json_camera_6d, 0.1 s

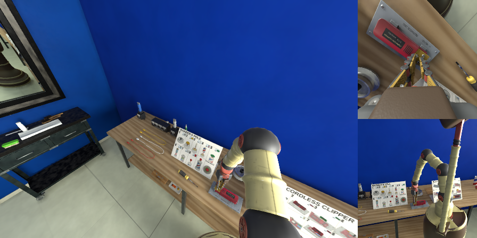R 306 502 916, 0 81 58, -99 6 -8, 13. Base. Camera 1013, 0 -81 -59
{"arm": {"position": [0.306, 0.502, 0.916], "rotation": [0.101, 0.577, -0.810, -0.995, 0.057, -0.083], "gripper": 0.013}, "base": [0.000, 0.000, 0.000]}

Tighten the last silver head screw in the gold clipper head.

{"arm": {"position": [0.305, 0.502, 0.916], "rotation": [0.102, 0.578, -0.810, -0.995, 0.058, -0.085], "gripper": 0.014}, "base": [0.000, 0.000, 0.000]}
